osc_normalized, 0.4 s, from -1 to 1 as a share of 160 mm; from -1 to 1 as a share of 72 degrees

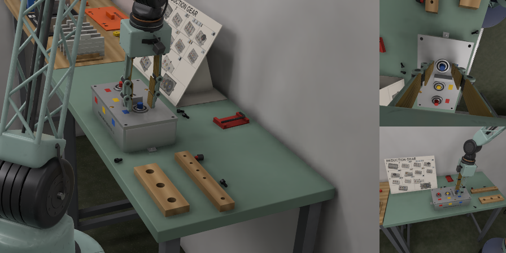R 483 -405 119, 13 1 -99, -2 100 1, 57. Base. Camera -1006 161 869, 80 -39 -46, -41 -91 5

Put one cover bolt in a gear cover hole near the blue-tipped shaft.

[0.016, -0.008, 0.000, -0.001, 0.084, 0.000, 0.35, 0.000, 0.000, 0.000]
